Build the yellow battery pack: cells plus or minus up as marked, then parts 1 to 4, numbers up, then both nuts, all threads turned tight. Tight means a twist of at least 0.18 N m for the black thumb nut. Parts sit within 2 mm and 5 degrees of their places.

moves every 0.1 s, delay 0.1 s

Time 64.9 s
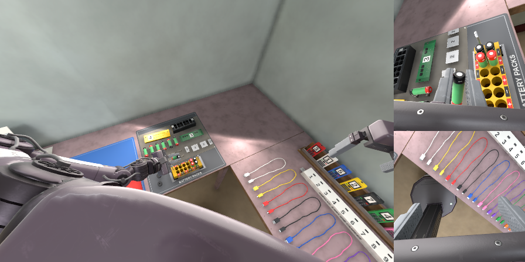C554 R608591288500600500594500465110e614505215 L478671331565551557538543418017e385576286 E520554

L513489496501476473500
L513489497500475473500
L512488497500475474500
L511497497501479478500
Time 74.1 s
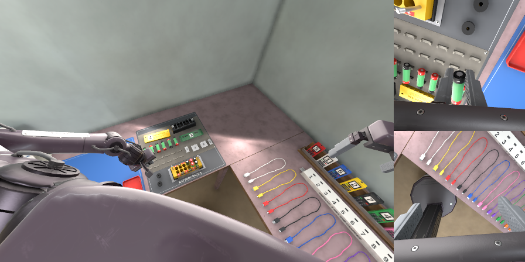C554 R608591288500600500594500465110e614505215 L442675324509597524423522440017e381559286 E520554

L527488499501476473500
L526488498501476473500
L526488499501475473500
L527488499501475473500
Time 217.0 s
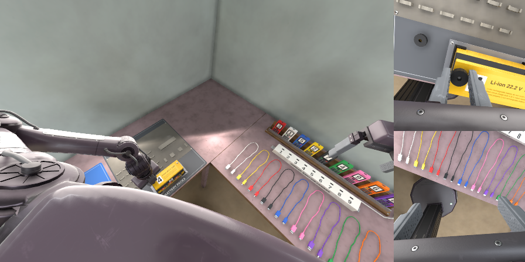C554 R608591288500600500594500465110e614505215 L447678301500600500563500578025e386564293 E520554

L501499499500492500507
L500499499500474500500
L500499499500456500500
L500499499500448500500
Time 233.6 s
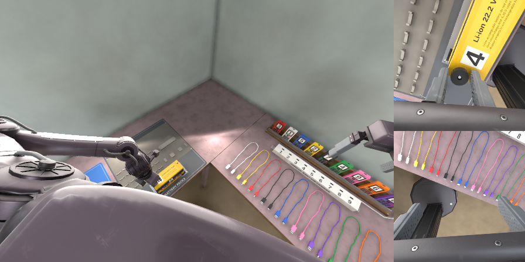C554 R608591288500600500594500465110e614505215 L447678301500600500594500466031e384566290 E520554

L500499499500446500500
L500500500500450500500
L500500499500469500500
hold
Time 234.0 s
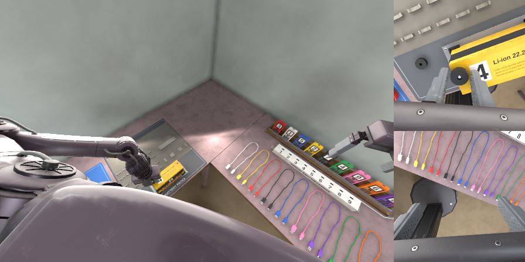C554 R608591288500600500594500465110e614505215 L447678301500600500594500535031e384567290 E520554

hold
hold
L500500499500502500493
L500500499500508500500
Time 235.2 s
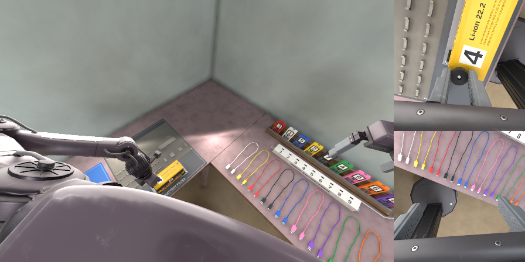C554 R608591288500600500594500465110e614505215 L447678301500600500572500431024e384566291 E520554

L500500499500554500500
L500500499500554500500
L500500499500554500500
L500500499500554500500
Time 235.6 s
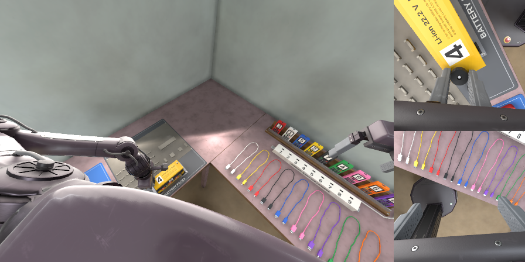C554 R608591288500600500594500465110e614505215 L447678301501600500498500400024e384566291 E520554

L500500499500554500500
L500500499500554500500
L500500499500554500500e502499504
L500500499500554500500
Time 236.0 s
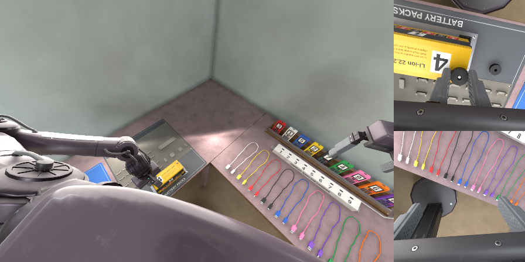C554 R608591288500600500594500465110e614505215 L447678301500600500425500434024e385566291 E520554

L500500499500554500500
L500500499500554500500
L500500499500554500500
L500500499500554500500
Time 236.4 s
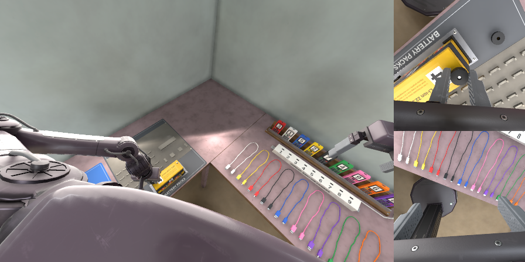C554 R608591288500600500594500465110e614505215 L447679301500600500402500520024e385565292 E520554

L500500499500554500500
L500500499500554500500
L500500499500554500500
L499500499500554500500
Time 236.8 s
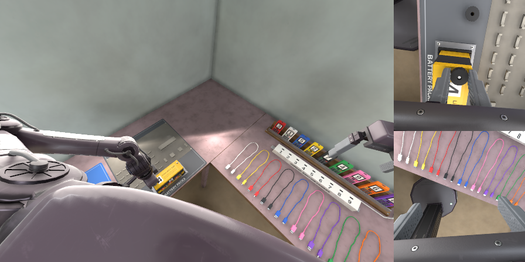C554 R608591288500600500594500465110e614505215 L447679301500600500440500580024e385565292 E520554

L499500499500554500500e502498504
L499500499500554500500
L499500499500554500500
L499500499500550500500
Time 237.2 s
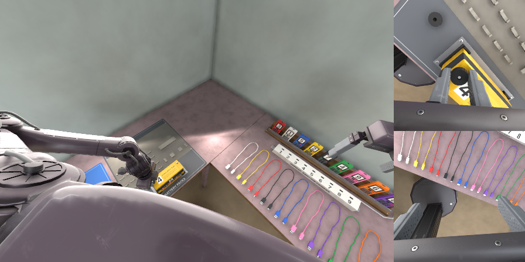C554 R608591288500600500594500465110e614505215 L447679301500600500529500596024e385564293 E520554

L499500499500531500500
L500500499500511500500
hold
hold
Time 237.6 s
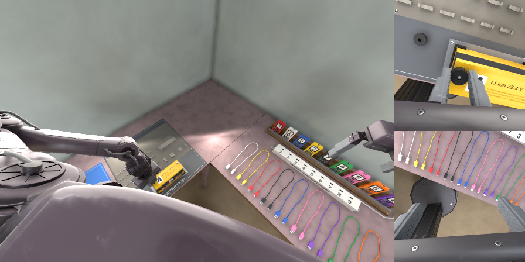C554 R608591288500600500594500465110e614505215 L447679301500600500562500578024e385564293 E520554

L500500499500498500510
L500500499500492500507
L500500499500472500500
L500500499500453500500
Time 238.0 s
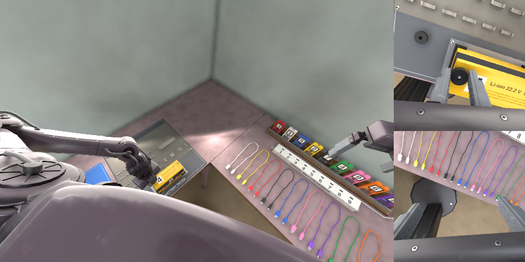C554 R608591288500600500594500465110e614505215 L447679301500600500553500585030e386564293 E520554

L499500499500445500500
L499500499500443500500
L500499500500443500500
L500499499501443500500
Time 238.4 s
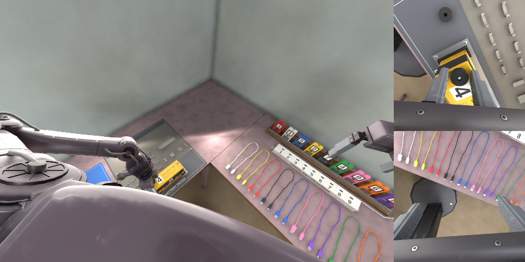C554 R608591288500600500594500465110e614505215 L447679301500600500463500593031e385565292 E520554

L500500499501443500500
L500500499500444500500e501499503
L500500499500444500500
L500499500500443500500
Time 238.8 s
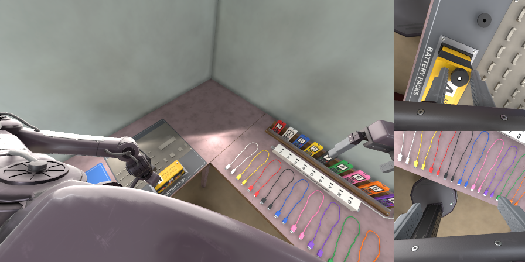C554 R608591288500600500594500465110e614505215 L447679301500600500409500542031e385565292 E520554

L499499499500443500500
L499500499500443500500
L500500499500443500500
L500499499500443500500
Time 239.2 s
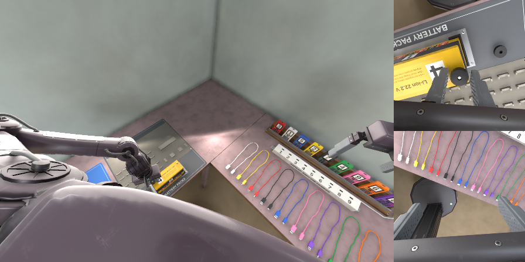C554 R608591288500600500594500465110e614505215 L447679301500600500410500457031e385565292 E520554

L500499499501443500500
L499500499500443500500
L499500499500444500500
L500500499500443500500
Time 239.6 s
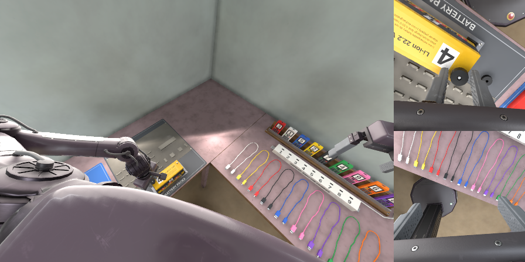C554 R608591288500600500594500465110e614505215 L446679301500600500485500401031e384566291 E520554

L500499499500443500500
L500499499500443500500
L500500499500443500500e500500502
L500500499500444500500
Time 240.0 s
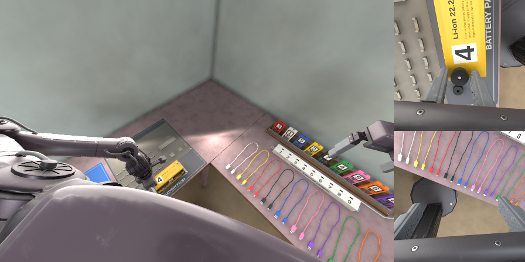C554 R608591288500600500594500465110e614505215 L447679301500600500566500425031e384566291 E520554

L500499500500444500500
L500499498500447500500
L500500499500467500500
hold
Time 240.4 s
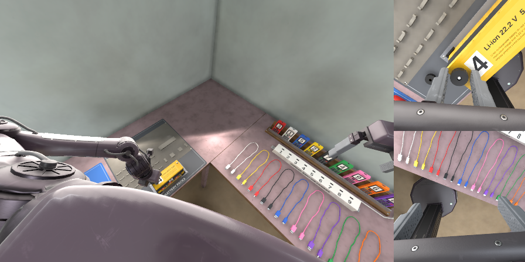C554 R608591288500600500594500465110e614505215 L447679301500600500599500487031e384567290 E520554

L499499499500498500500
L499499499
hold
L500500499500501500493
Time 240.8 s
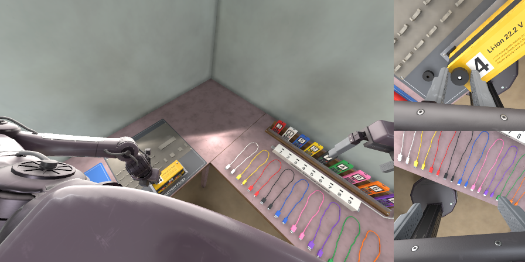C554 R608591288500600500594500465110e614505215 L447679301500600500599500489031e384566290 E520554

hold
hold
hold
hold
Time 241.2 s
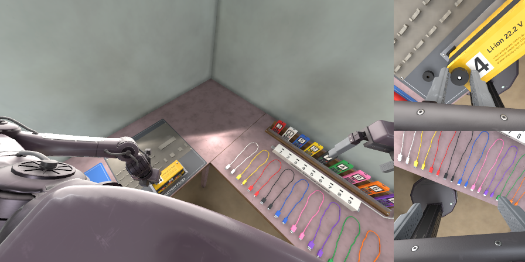C554 R608591288500600500594500465110e614505215 L447679301500600500599500488025e384567290 E520554

L500499499500500500493
hold
hold
L500499499501504500500
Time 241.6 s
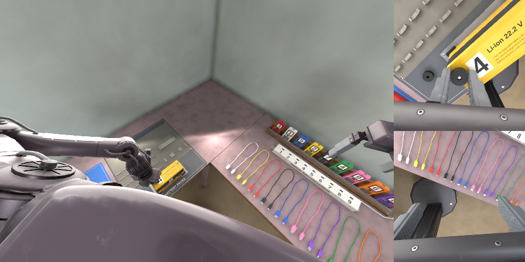C554 R608591288500600500594500465110e614505215 L447679301500600500599500488024e385567290 E520554

L500499499500524500500
L500499499500545500500
L500499499500555500500
L500499499500557500500
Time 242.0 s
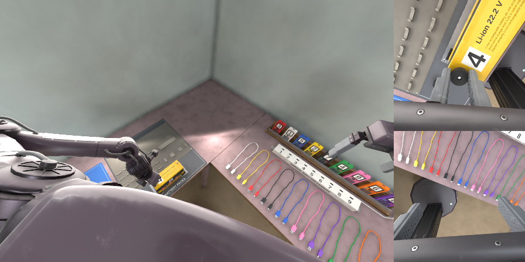C554 R608591288500600500594500465110e614505215 L447679301500600500577500436024e385566290 E520554

L500499499500557500500
L500499499500557500500
L500499499500557500500
L500499499500557500500e502497505
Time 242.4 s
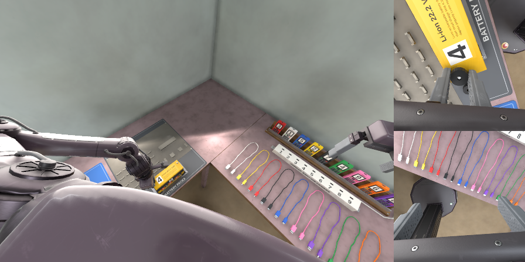C554 R608591288500600500594500465110e614505215 L447679301500600500500500400024e385566291 E520554

L500499499500557500500
L500499499500557500500
L500499499500557500500
L500499499500556500500
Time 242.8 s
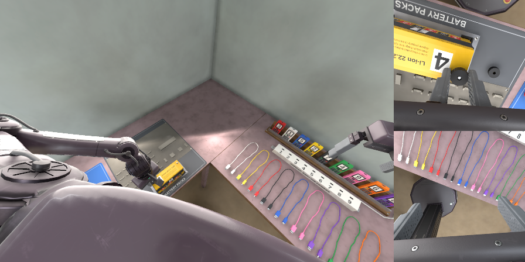C554 R608591288500600500594500465110e614505215 L447679301500600500431500428024e385565292 E520554

L500499499500557500500
L500499499500557500500
L500499499500557500500
L500499499500557500500
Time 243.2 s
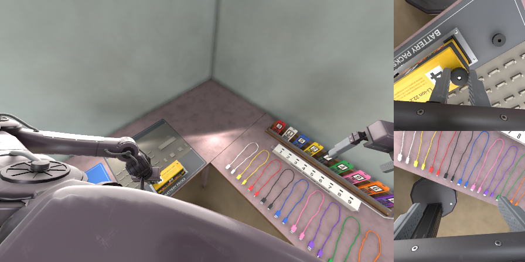C554 R608591288500600500594500465110e614505215 L447679301500600500400500505024e385565292 E520554

L500499499500558500500
L500499498500554500500
L500499498500534500504
L500499499500513500500
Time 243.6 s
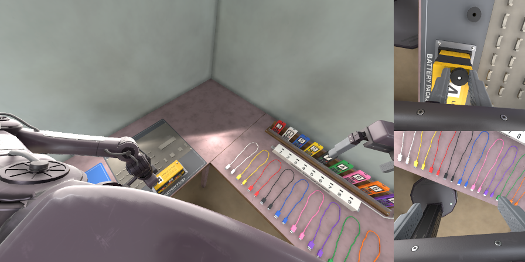C554 R608591288500600500594500465110e614505215 L447679301500600500434500575025e385565292 E520554

L500499499500503500504
hold
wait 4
L500499499500514500500
L500499499500529500500
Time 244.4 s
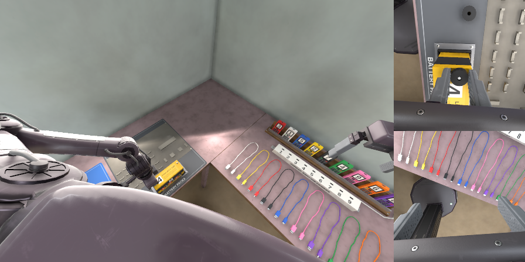C554 R608591288500600500594500465110e614505215 L447679301500600500438500578024e385565292 E520554

L500499499500535500500
L500499499500533500500
L500499499500521500504
hold
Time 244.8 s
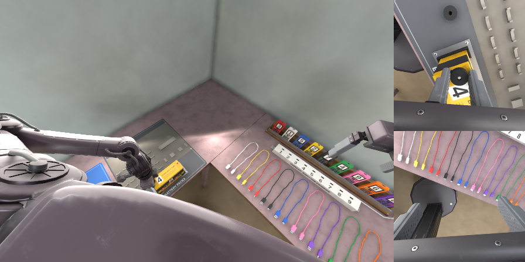C554 R608591288500600500594500465110e614505215 L447679301500600500478500598025e385565292 E520554

L500499499500501500504
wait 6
L500499499500500500514
hold
hold
hold
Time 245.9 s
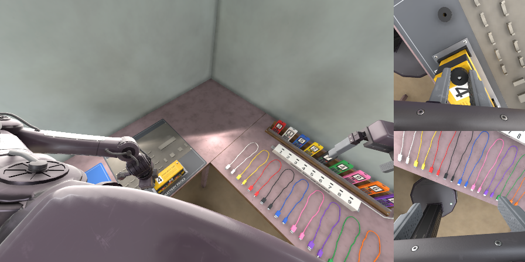C554 R608591288500600500594500465110e614505215 L447679301500600500485500599024e385565292 E520554

hold
hold
L499495499500495500500
L498487498501484500500
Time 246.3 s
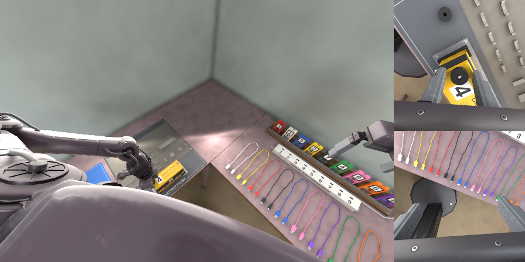C554 R608591288500600500594500465110e614505215 L447678301500600500482500598038e385565292 E520554

L495485496501472500500
L489490492500460500500
L486494490500453499500
L485495490500451499500
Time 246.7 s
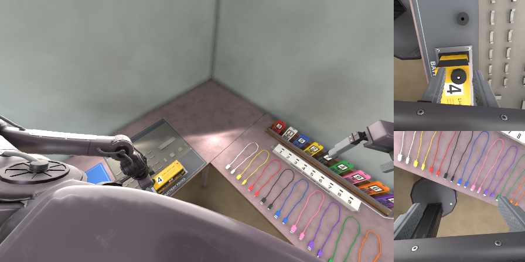C554 R608591288500600500594500465110e614505215 L443673299500600500439500579038e383561289 E520554

L484496490500451500500
L485496490500451500500
L485496489500451500500
L485496489500451500500
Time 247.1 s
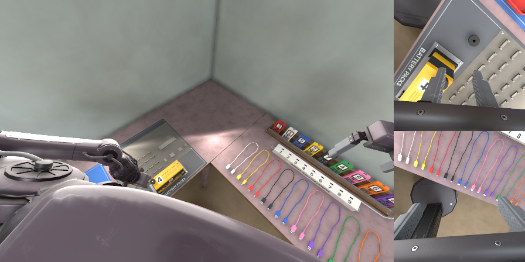C554 R608591288500600500594500465110e614505215 L437672295500600500401500516038e380554284 E520554

L485496489500451500500
L485496490500451500500e495488488
L487503491500451500500
L491514494500451500500
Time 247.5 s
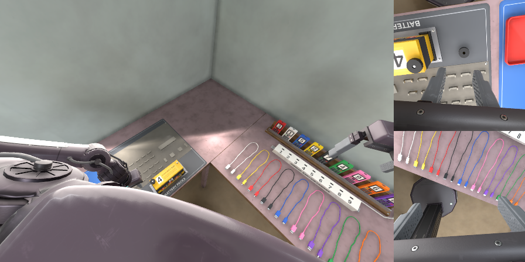C554 R608590288500600500594500465110e614504215 L430671291501600500423501436038e377546278 E520554

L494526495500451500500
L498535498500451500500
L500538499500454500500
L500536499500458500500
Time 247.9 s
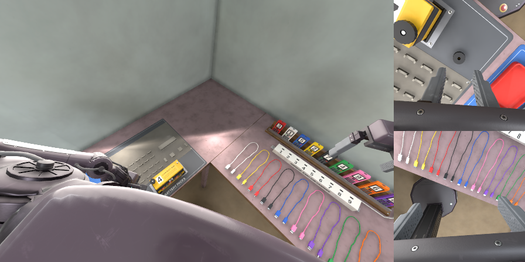C554 R608590289500600500594500465110e614504215 L429683290500600500478500402038e379553282 E520554

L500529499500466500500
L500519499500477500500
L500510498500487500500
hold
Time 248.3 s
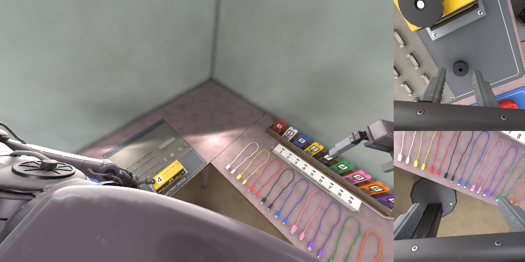C554 R608590288500600500594500465110e614504215 L428694289500600500522500403038e382563287 E520554

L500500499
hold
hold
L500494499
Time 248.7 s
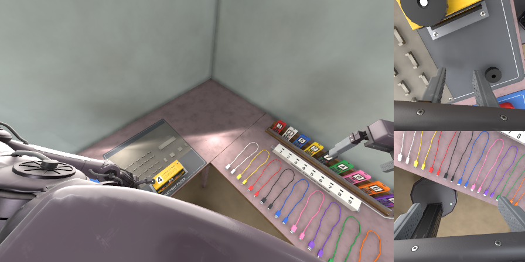C554 R608590288500600500594500465110e614504215 L428695289500600500524500403038e382563287 E520554

L500489499
L500488499
L500491499
L500495500
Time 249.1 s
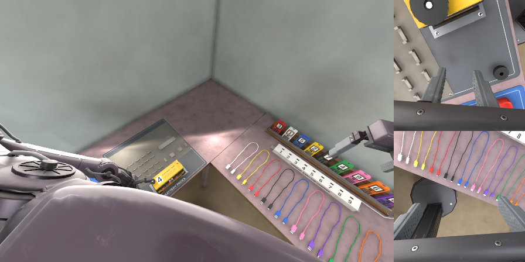C554 R608590288500600500594500465110e614504215 L428690289500600500524500403038e381560286 E520554

hold
hold
hold
L500492497500492500497
L500485494500483500500
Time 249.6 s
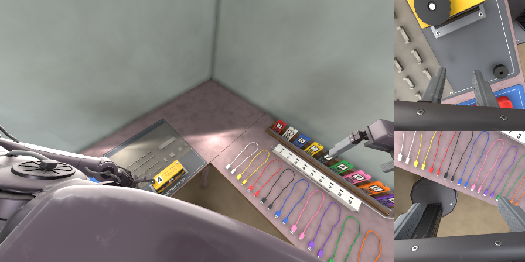C554 R608590288500600500594500465110e614504215 L429690289500600500526500403038e380559285 E520554

L501489488501472500500
L504497481501463500500
L505501477500458500500
L504502476500457500500
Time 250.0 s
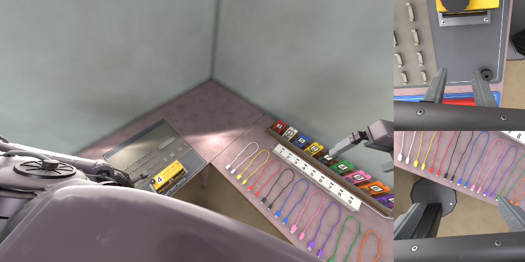C554 R608590288500600500594500465110e614504215 L429686285500600500561500421035e380557284 E520554

L504503476500457500500
L504504477500458500500
L503510481500462500500e504511506
L502516487500469500500e506515508
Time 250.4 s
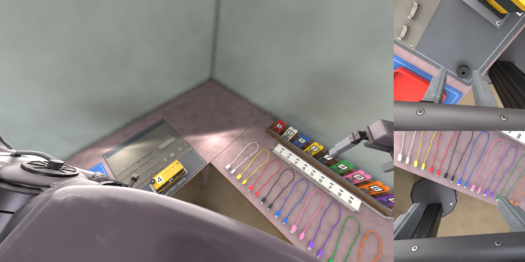C554 R608590289500600500594500465110e614504215 L431688275500600500597500474035e380559284 E520554

L501516495500480500500
L500513496500489500500
hold
L500501499500499499500
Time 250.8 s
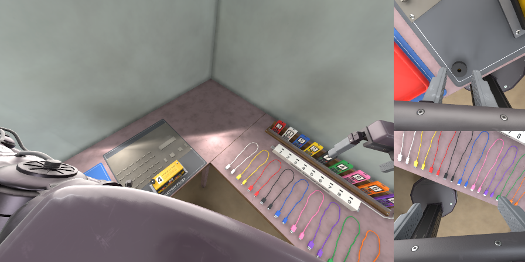C554 R608591289500600500594500465110e614505215 L432695272500600500600500509035e382566286 E520554

hold
hold
L499504499
L499508499
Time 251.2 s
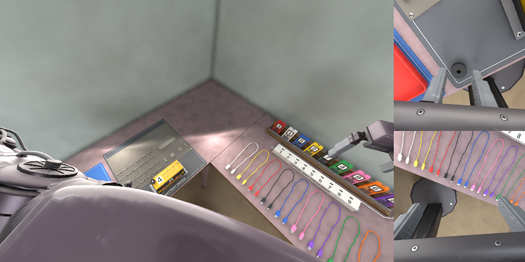C554 R608591289500600500594500465110e614505215 L432695272501600500600499509035e382567286 E520554

L500509499
L500508499
L500507499
L500506499
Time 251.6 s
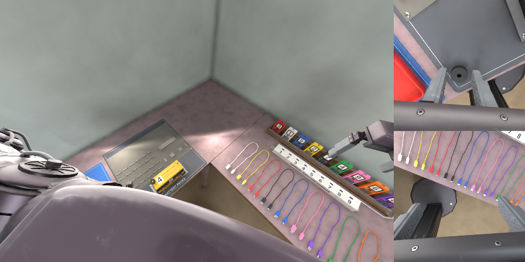C554 R608591289500600500594500465110e614505215 L431699271501600500600499509035e383569287 E520554

hold
hold
hold
L500500499500500501493
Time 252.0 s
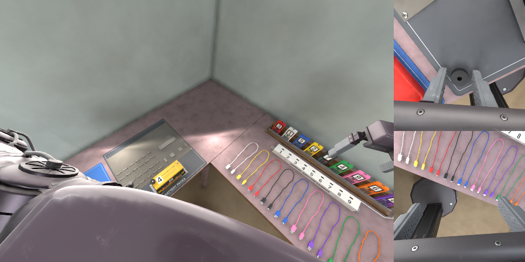C554 R608591289500600500594500465110e614505215 L431701271501600500600499509035e384570287 E520554

hold
hold
hold
hold
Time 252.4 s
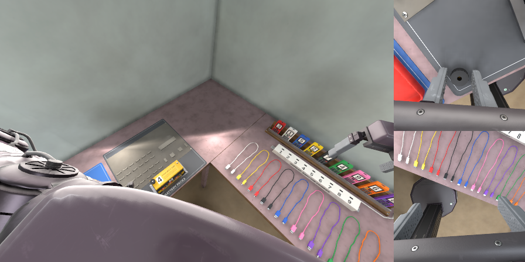C554 R608591289500600500594500465110e614505215 L431701271500600500600500509028e384571287 E520554

L500499499500500500493
hold
L500500499500500500493
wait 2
L500493499500501500500
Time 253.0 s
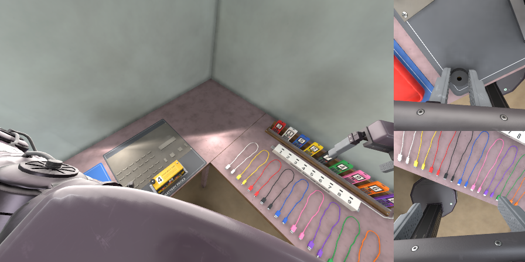C554 R608591289500600500594500465110e614505215 L432701271500600500600500509024e384571287 E520554

L500482499500503500500
L499470500501505500500
L500458499501506500500
L505454504500508500500
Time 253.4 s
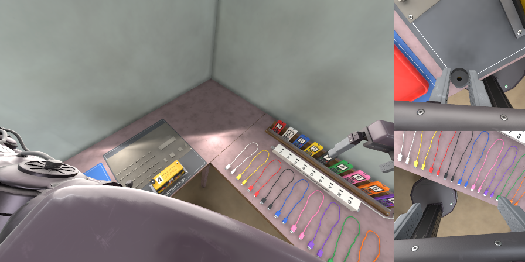C554 R608591288500600500594500465110e614505215 L431693271500600500600500505024e382565286 E520554

L512459514500510500500
L520471526500510500500
L527483535499509500500
L531491539499509500500
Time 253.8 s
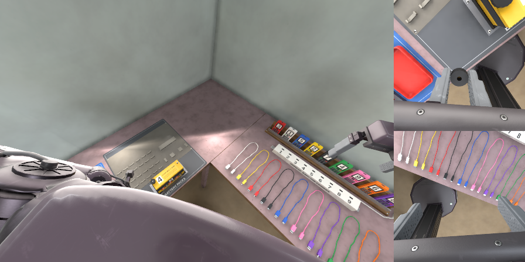C554 R608591289500600500594500465110e614505216 L437676278500600501600500491024e379554283 E520554

L531494541500509500500
L531494540500509500500
L531493539500509501500
L530495537501509501500e525520530
